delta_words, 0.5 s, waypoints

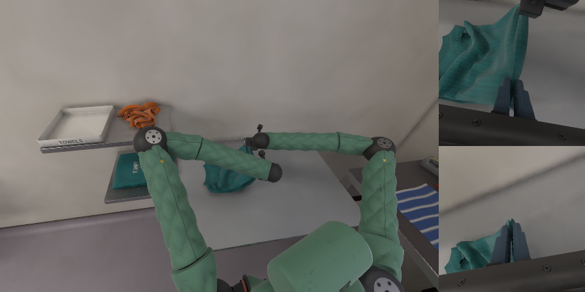R 193 803 909, -13 70 70, 99 10 7, 6. L 206 803 705, -13 70 70, 99 11 8, 7. Base. Camera 966, 1 67 74, 100 -2 0

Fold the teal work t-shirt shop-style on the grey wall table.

R right 44 up 98 away 10 ccw 1 close 1 L right 47 up 98 away 9 ccw 1 tipright 1 close 1 B500500500
